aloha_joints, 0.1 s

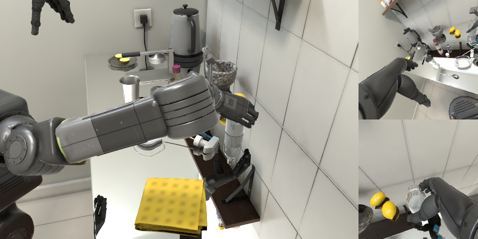R joints -33 121 24 106 51 -56 149, 574 -457 78, 63 15 -76, 22 -97 -1, 83, tips 15 -2 124, 21 95 126, 4 96 126, -13 95 122, -28 96 107. L joints 153 15 -81 96 112 -101 86, 302 -23 361, 0 0 -100, -100 0 0, 96, tips 15 12 123, 21 -106 124, 4 -106 125, -13 -107 122, -28 -104 102. Torso joints 238. Camera -260 -733 622, 72 42 -55, 50 -86 0
[2.671, 0.256, -1.409, 1.684, 1.956, -1.771, 1.497, 1.00, 0.015, 0.012, 0.123, 0.021, -0.106, 0.124, 0.004, -0.106, 0.125, -0.013, -0.107, 0.122, -0.028, -0.104, 0.102, -0.575, 2.111, 0.416, 1.842, 0.888, -0.980, 2.606, 0.87, 0.015, -0.002, 0.124, 0.021, 0.095, 0.126, 0.004, 0.096, 0.126, -0.013, 0.095, 0.122, -0.028, 0.096, 0.107, 0.238]

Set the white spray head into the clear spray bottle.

[2.671, 0.255, -1.409, 1.684, 1.956, -1.771, 1.497, 1.00, 0.015, 0.012, 0.123, 0.021, -0.106, 0.124, 0.004, -0.106, 0.125, -0.013, -0.107, 0.122, -0.028, -0.104, 0.102, -0.549, 2.097, 0.408, 1.855, 0.894, -0.989, 2.589, 0.86, 0.015, -0.003, 0.124, 0.021, 0.095, 0.126, 0.004, 0.096, 0.126, -0.012, 0.096, 0.122, -0.028, 0.096, 0.107, 0.238]
